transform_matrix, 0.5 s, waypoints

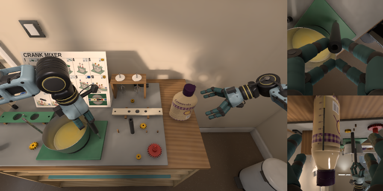R 497 -290 999, 7 77 -63, -100 9 -1, 100, tips 18 -58 131, 19 58 131, -19 58 131, -19 -59 131. L 374 217 1064, 1 2 -100, -70 -71 -2, 13, tips 18 15 130, 19 -15 131, -19 -5 127, -19 6 128. Base. Head 0 50. Camera 130 0 1499, 64 0 -77, 0 -100 0
right matrix: -0.052 -0.996 0.072 0.497 -0.628 0.089 0.773 -0.290 -0.776 -0.005 -0.631 0.999; gripper: 0.100; thumb: 0.018 -0.058 0.131; index: 0.019 0.058 0.131; middle: -0.019 0.058 0.131; ring: -0.019 -0.059 0.131
left matrix: 0.713 -0.701 0.011 0.374 -0.701 -0.713 0.019 0.217 -0.005 -0.021 -1.000 1.064; gripper: 0.013; thumb: 0.018 0.015 0.130; index: 0.019 -0.015 0.131; middle: -0.019 -0.005 0.127; ring: -0.019 0.006 0.128
base: 0.000 0.000 0.000
head: 0.002 0.873

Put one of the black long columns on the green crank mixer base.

right matrix: -0.052 -0.996 0.072 0.497 -0.628 0.088 0.773 -0.290 -0.776 -0.005 -0.630 0.999; gripper: 0.101; index: 0.019 0.059 0.131
left matrix: 0.713 -0.701 0.016 0.374 -0.701 -0.713 0.017 0.217 -0.001 -0.023 -1.000 1.007; gripper: 0.000; thumb: 0.018 0.001 0.125; index: 0.019 0.007 0.120; middle: -0.019 0.006 0.121; ring: -0.019 -0.004 0.122
